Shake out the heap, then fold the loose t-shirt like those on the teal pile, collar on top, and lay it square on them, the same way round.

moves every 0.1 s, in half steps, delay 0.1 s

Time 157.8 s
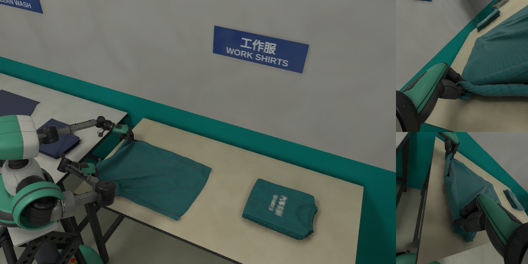C540 R359864579508600505580491560000t514542624i521551626m503549627r488547622l472549609e399808505 L399870662542591498409542505000t511455623i522451625m502447628r488453622l473451609e301813610

R479562514505500495500e453566488 L485532514
R482548511e461550488 L489526511
R491522507503500497500e481524493
R498504501
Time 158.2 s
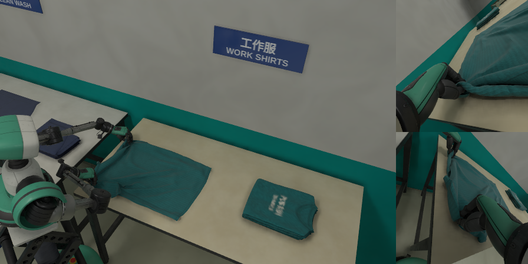C540 R355876581511599507579487560000t514542624i521551626m503549627r488547622l472549609e390820502 L396876665542591498410542505000t511455623i522451625m502447628r488453622l473451609e307813608

R500500500
hold
hold
Rt506537479i497476488m502488493r499502500l500501500 L498502501t510465479i496522489m504516491r500499500l499498501
R498498501t503518491i499493497m501502497r499512501l498508501e494512493 Lt507484491i498506496m502502496r499489501l497490502
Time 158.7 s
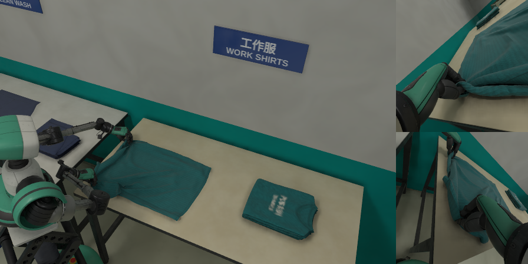C540 R355876582512599509579486560000t514542624i521551626m503549627r488547622l472549609e390821502 L396876665542591498409542505000t511455623i522451625m502447628r488453622l473451609e307813608

Rt501488500i500516501m501517499r499522501l498521501e491516490 L498500501t505513500i499483501m502484498r499478501l498478502
R498500501t500473501i499526500m501523500r500524500l500528500 L496500501t505528502i500472500m501478498r498471501l499474500
R498500501t500470501i499523499m501525499r501515499 L496498501t506532502i499470500m502483498r501481499l501483499
R496500501t500482500m500515499r501510499 L496500501t502521501i499483499m502487499r501491498l501492499
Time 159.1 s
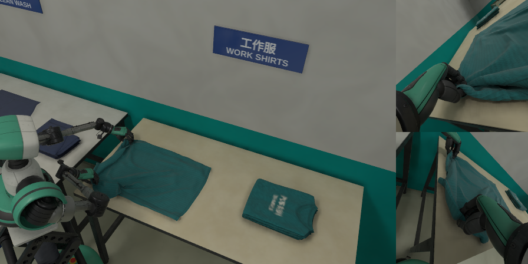C540 R355876582512599508579486560016t515533624i521565627m504564626r487567623l470569611e388823501 L396876665542591498409542505015t514466623i521437626m502434626r486432623l470431611e307813608

Rt500495500i500504499m500506500r500506499l501504499 Lt500512500i500496499m502494499r501497499l502495499
R498500501 L496502501t500509501i500501500m500497500
R498500501r500502500 L494504502t500509501
R497498503 L492502502t500509501
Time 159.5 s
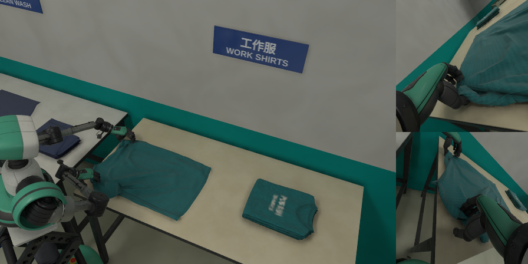C540 R355876582512599509579486560048t515515624i521578625m504578625r487577621l472580609e388823501 L395876665542591498409542505045t515481624i521422625m504422625r487422622l472421609e307813609

R493486504 L488492503
R491474505e501488512 L485480506
R489466505 L485470506t499506500
R493462504 L485462506499498498500t499498500
